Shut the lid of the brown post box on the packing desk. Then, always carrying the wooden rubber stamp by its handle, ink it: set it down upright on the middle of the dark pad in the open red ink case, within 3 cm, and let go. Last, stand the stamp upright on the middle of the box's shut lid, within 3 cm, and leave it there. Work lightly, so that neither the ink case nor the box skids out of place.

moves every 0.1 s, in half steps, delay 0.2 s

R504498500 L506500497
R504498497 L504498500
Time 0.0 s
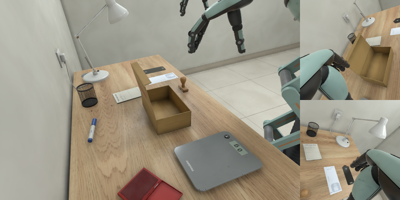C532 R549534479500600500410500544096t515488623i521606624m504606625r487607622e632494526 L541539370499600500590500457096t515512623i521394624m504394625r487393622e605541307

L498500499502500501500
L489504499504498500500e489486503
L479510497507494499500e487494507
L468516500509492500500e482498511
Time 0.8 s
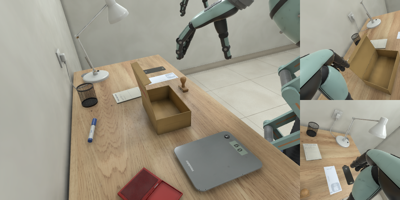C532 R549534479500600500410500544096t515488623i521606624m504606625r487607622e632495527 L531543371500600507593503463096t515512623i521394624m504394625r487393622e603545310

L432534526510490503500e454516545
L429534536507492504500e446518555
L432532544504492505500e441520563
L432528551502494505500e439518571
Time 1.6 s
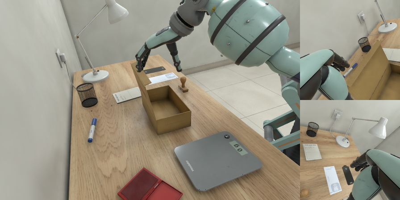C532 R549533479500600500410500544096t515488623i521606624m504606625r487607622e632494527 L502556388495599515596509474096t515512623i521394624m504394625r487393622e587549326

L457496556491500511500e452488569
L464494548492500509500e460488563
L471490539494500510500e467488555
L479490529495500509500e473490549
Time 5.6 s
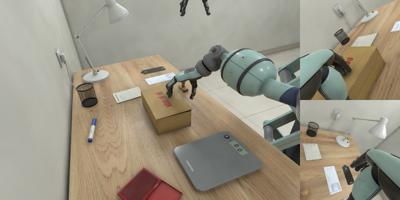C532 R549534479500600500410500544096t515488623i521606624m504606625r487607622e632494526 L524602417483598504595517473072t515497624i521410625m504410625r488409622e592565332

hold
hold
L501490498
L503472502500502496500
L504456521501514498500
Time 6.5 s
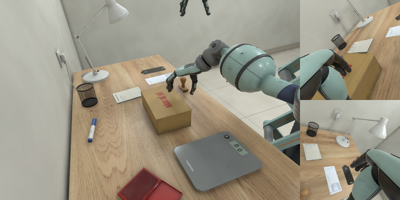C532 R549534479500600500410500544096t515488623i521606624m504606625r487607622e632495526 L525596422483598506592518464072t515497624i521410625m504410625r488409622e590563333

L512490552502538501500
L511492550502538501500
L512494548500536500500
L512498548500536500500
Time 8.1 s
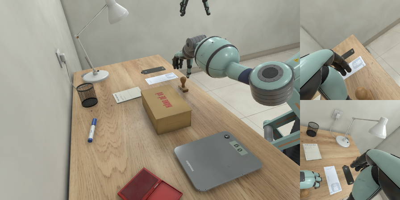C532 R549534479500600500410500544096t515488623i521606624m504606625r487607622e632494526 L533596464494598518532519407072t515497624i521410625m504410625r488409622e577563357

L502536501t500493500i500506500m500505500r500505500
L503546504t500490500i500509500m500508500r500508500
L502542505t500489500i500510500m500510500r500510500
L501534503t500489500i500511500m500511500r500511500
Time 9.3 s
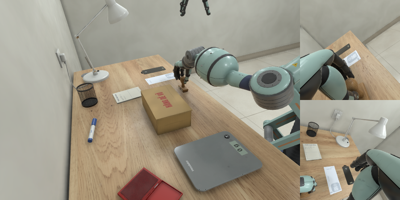C532 R549534479500600500410500544096t515488623i521606624m504606625r487607622e632494526 L533608465494598518532519407027t515475625i521432626m504434626r488435622e580567359

Lt502484496m500504499
L503494499t502484496i499510497m500505498r500502500
L503480499i499512497m500506498
L502460497t502484496
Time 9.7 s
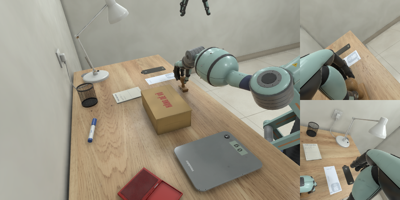C532 R549534479500600500410500544096t515488623i521606624m504606625r487607622e632494526 L533608465494598518532519407024t515473624i522434625m504435625r488440622e580567359

L499436486500496500500
L493420471500490500500t502483495
L484418447500484500500t502482495
L477426427500476500500i499512497
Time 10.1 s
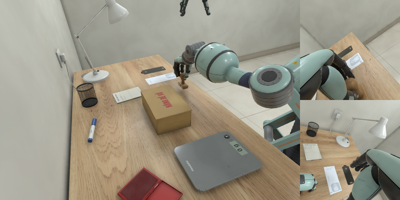C532 R549534479500600500410500544096t515488623i521606624m504606625r487607622e632494526 L532600464494598518533519407023t515473624i521434625m504435625r488441622e578565358

L471440413500470500500t502481495i499513496m501506498
L468452406500468500500t502479494i499514496m501507498
L466464401500466500500i499515495
L464470400500464500500e513472452
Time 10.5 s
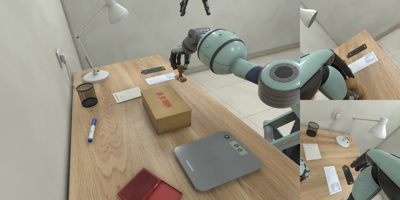C532 R549534479500600500410500544096t515488623i521606624m504606625r487607622e632494526 L527585450491598517547519414023t515473624i521434626m504435625r488441622e578558347

L466478401498464499500m500507497
L468482402498462499500
L467488404500462500500
L468488406500462500500
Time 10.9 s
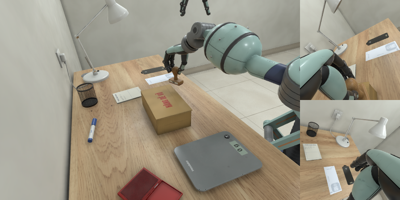C532 R549533479500600500410500544096t515488623i521606624m504606625r487607622e632494527 L519579430487598514567519429023t515473624i521434626m504435625r488441622e583551334

L469494407500462500500
L469494407500462500500
L469498407498462499500
L468500409498462499500
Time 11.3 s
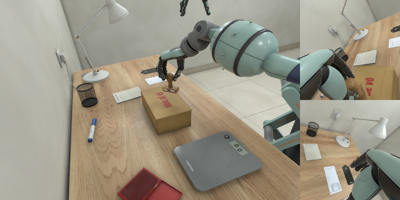C532 R549534479500600500410500544096t515488623i521606624m504606625r487607622e632494527 L511577410485598510585518450023t515473624i521435625m504436625r488441622e588546324

L467502408500462500500
L468504406499462502500
L469506404499462502500
L468508402500462500500
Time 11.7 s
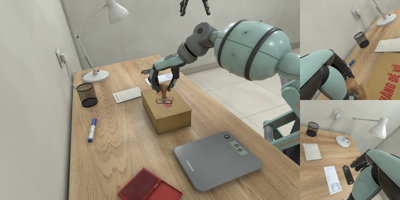C532 R549534479500600500410500544096t515488623i521606624m504606625r487607622e632494527 L504577391483598505595517475023t515473624i521435625m504436625r488441622e592542318

L466512401500462500500
L464516400498462499500e488510514
L465520398498464499500
L465522398499466502500
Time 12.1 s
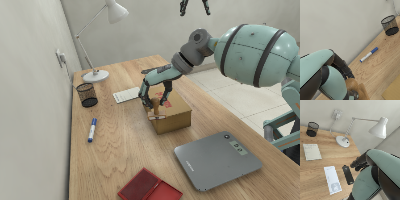C532 R549534479500600500410500544096t515488623i521606624m504606625r487607622e632494527 L496579370483598500598517502023t515473624i521435625m504436625r488441622e594540315

L467528399499468502500
L468534402499470502500
L470544410500474500500
L473552421500482500500
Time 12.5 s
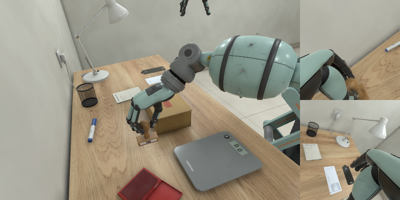C532 R549534479500600500410500544096t515488623i521606624m504606625r487607622e632495526 L488584349483599496595517527023t515473624i521435625m504436625r488441622e594540315

L482552446499490502500
L493546468
L502526488
L506506494
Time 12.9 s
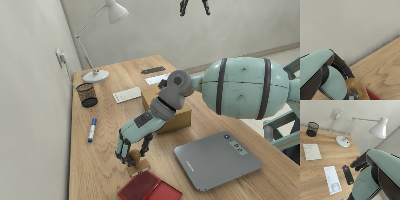C532 R549534479500600500410500544096t515488623i521606624m504606625r487607622e632495526 L481595333485599494590517540023t515473624i521435625m504436625r488441622e593545318

hold
hold
L504510493
L503522486
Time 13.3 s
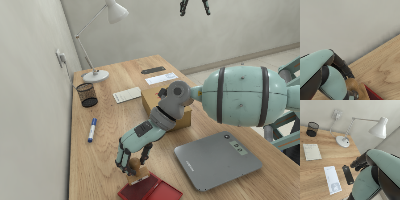C532 R549534479500600500410500544096t515488623i521606624m504606625r487607622e632495526 L481598331484598493590517540023t515473624i521435625m504436625r488441622e593546319

L502526488
L504520493
L505516496
L505510496
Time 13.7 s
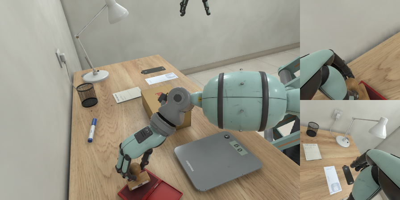C532 R549534479500600500410500544096t515488623i521606624m504606625r487607622e632495526 L481602330484598493590517540023t515473624i521435625m504436625r488441622e593547319

L504506497
hold
L505502498
hold
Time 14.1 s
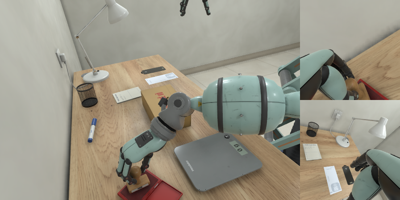C532 R549534479500600500410500544096t515488623i521606624m504606625r487607622e632495526 L481605329484598493590518540023t515473624i521435625m504436625r488441622e593548320

hold
Lt501484496i500511497m501505499
Lt500494499i500504499m500502500
Lt500501500i500499500m500499500
Lr500499500
Li500499500r500498500
Lt500501500m500499500r500498500
Lt500503500i500497500m500497500r500496500
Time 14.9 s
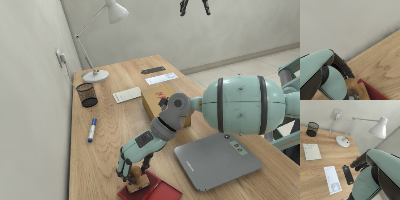C532 R549534479500600500410500544096t515488623i521606624m504606625r487607622e632495526 L481605330484598493590518540026t515475624i521433626m504434625r488441622e593548320

Lt500506500i500494500m500493500r500492500
Lt500508500i500491500m500490500r500487500
Lt500510500i500490500m500489500r500483500
Li500492500m500491500r500488500
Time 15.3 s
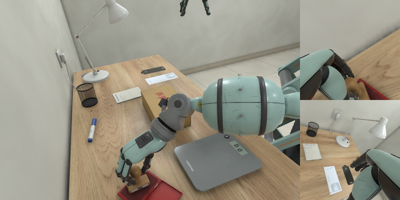C532 R549534479500600500410500544096t515488623i521606624m504606625r487607622e632495526 L481605330484598493590517540032t515478624i521430626m504431625r488436622e593549320

Lm500495500r500493500
Lr500497500
hold
hold
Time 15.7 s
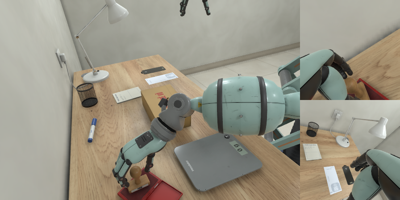C532 R549534479500600500410500544096t515488623i521606624m504606625r487607622e632495526 L481605330484598493590517540052t515487624i521420626m504420625r488420622e593549320

hold
L504494497t500497500i500502500m500502500r500502500
L504490497t500494500i500505500m500505500r500505500
Lt500491500i500508500m500509500r500509500
Lt500489500i500510500m500510500r500510500
Lt500489500i500511500m500511500r500511500
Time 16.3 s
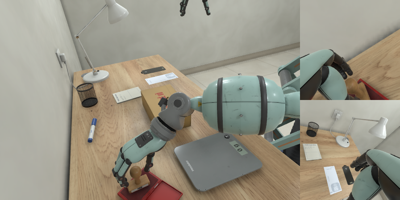C532 R549534479500600500410500544096t515488623i521606624m504606625r487607622e632495526 L481604329484598493590517540049t515485624i521421626m504421625r488420622e593548319

Lt500490500i500511500m500511500r500511500
Lt500497500i500506500m500505500r500505500
L505496498t500497499i500504499m500501499r500505500
L505482498t501487496i499507497m501502498
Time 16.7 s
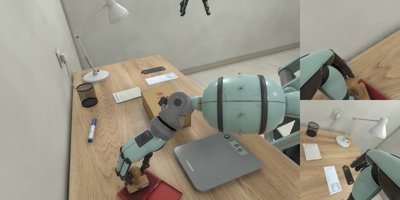C532 R549534479500600500410500544096t515488623i521606624m504606625r487607622e632495526 L481604329484598493590517540026t515474625i521433626m504434626r488434622e593548319

L506462501500500500500t502478493i499511496m501505498r500503500
L510442519500504500500t502477493i499513496m500506498
L515434543500508500500i499515496m500508498
L522438567500512500500m500508497r500501500
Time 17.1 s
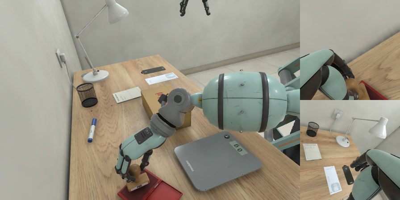C532 R549534479500600500410500544096t515488623i521606624m504606625r487607622e632495526 L481600330484598493590517540024t515472624i521434626m504434625r488439622e593547319

L526448585501516498500e481498517
L529460596501518498500
L529468599500520500500
L530476602500520500500
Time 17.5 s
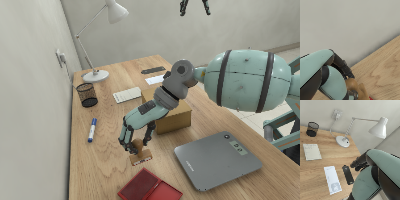C532 R549534479500600500410500544096t515488623i521606624m504606625r487607622e632495526 L485588343484599494593517532023t515472624i521434626m503434625r488440622e593542317

L530478602501522498500
L531482604501522498500
L529486603503522499500
L529488603502522501500
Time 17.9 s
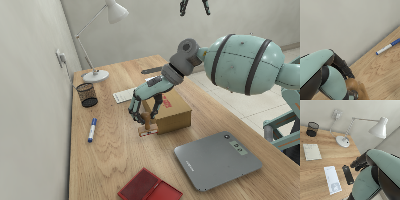C532 R549534479500600500410500544096t515488623i521606624m504606625r487607622e632495526 L489583362483599496597517520023t515472624i521434626m503434625r488440622e591544319

L530488602500520500500
L530492602500520500500e463528562
L529496603501518498500e463526566
L528498601501516498500e464526569
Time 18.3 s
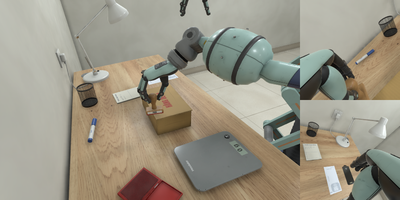C532 R549534479500600500410500544096t515488623i521606624m504606625r487607622e632495526 L496580387483599499599517502023t515472624i521434626m503434625r488440622e587548326

L528502594500514500500
L522506574502508501500
L516510553
L509506525
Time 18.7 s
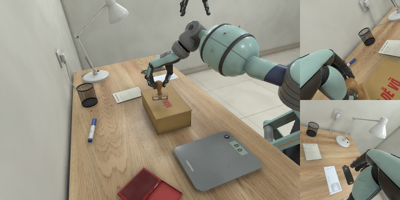C532 R549534479500600500410500544096t515488623i521606624m504606625r487607622e632494527 L502580408484599501598516490023t515472624i521434626m503434625r488440622e582552336

hold
L504498497
hold
L504500497
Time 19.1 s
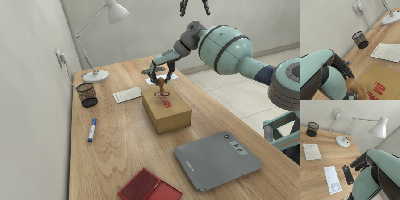C532 R549534479500600500410500544096t515488623i521606624m504606625r487607622e632494526 L504582416484599502598516490023t515472624i521434626m503434625r488440622e580555341

L505512496
L506522494
L506524494
L505520496
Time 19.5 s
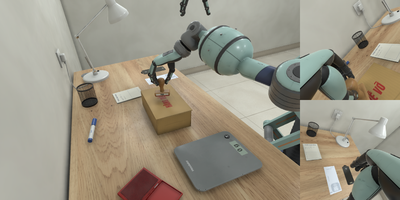C532 R549534479500600500410500544096t515488623i521606624m504606625r487607622e632494526 L504582416484599502598516489023t515472624i521434626m503434625r488440622e580555341

L503516499
L503512499
hold
L503506499
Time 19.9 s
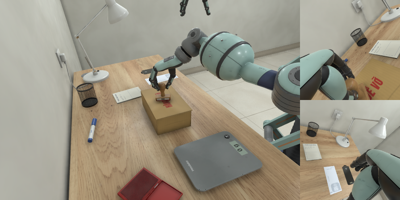C532 R549534479500600500410500544096t515488623i521606624m504606625r487607622e632494526 L504588415484599502598516490023t515472624i521434626m503435625r488440622e582557340

L503506499
hold
Lt501484496i500511497m501505499
Lt500494499i500504499m500502500
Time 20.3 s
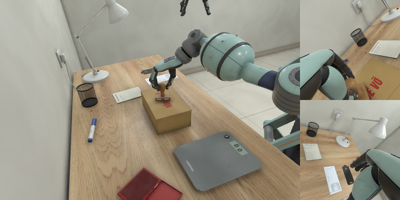C532 R549533479500600500410500544096t515488623i521606624m504606625r487607622e632494526 L504588415483599502598517490023t515472624i521434626m503435625r488440622e582557340

L501502498t500501500i500499500m500499500
Lr500499500
L503500499i500499500m500499500r500498500
L503498499t500500499i500499500m500499500r500498500
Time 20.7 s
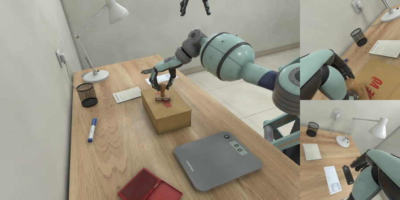C532 R549534479500600500410500544096t515488623i521606624m504606625r487607622e632494526 L504588415484599502598516490026t515474625i521433626m503434625r488440622e582557340

L503494499t500502500i500497500m500497500r500496500
Lt500506500i500493500m500493500r500492500
L503490499t500509500i500491500m500491500r500490500
L505476498t500510500i500490500m501490500r500486500
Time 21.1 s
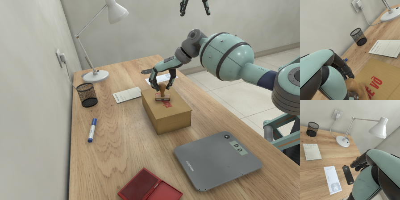C532 R549534479500600500410500544096t515488623i521606624m504606625r487607622e632494526 L504588415484599502598516489030t515476624i521431626m503431625r488437622e582557340

L508456498t500510500i500490499m501489500r500485500
L511430497t500509500i500492499m500491500r500487500
L513408498i500495500m500495500
L511396497e470462525
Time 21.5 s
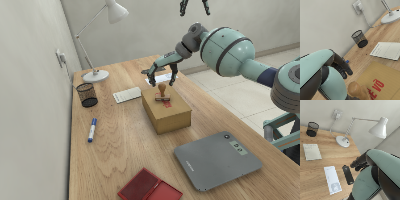C532 R549534479500600500410500544096t515488623i521606624m504606625r487607622e632494526 L505582415484599502598516490055t514488624i521418625m504418625r488419622e581556340

L508396498
L504412497
L503434499
L503464499
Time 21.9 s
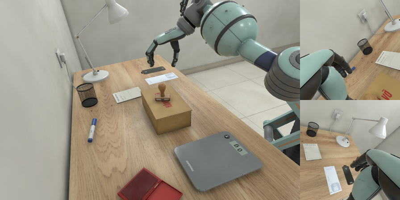C532 R549534479500600500410500544096t515488623i521606624m504606625r487607622e632494526 L507563415484599502598516490062t514492624i521414626m504415625r488414622e577548341

hold
hold
hold
hold
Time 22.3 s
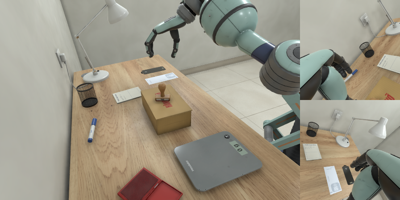C532 R549534479500600500410500544096t515488623i521606624m504606625r487607622e632494526 L507554415484599502598516489062t514492624i521414626m504415625r488414622e575545343

hold
hold
hold
hold
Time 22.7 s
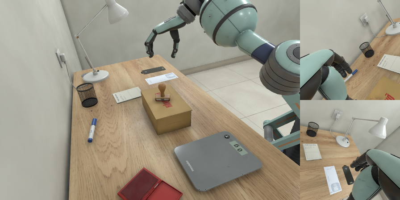C532 R549534479500600500410500544096t515488623i521606624m504606625r487607622e632494526 L507555415484599502598516489062t514492624i521414626m504415625r488414622e575545342

hold
hold
hold
hold
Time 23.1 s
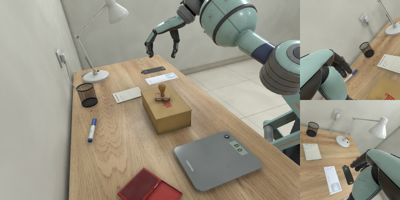C532 R549534479500600500410500544096t515488623i521606624m504606625r487607622e632494526 L507555415484599502598516489062t514492624i521414626m504415625r488414622e575545342

done
